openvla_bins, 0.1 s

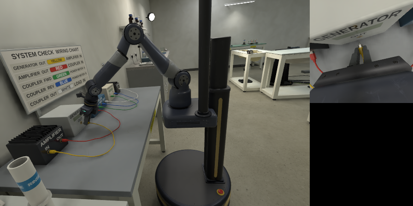R -394 109 875, -34 84 42, 12 -40 91, 13. Base. Camera 444, -10 -92 -38

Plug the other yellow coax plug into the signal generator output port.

126 128 129 128 128 128 0 128 128 128
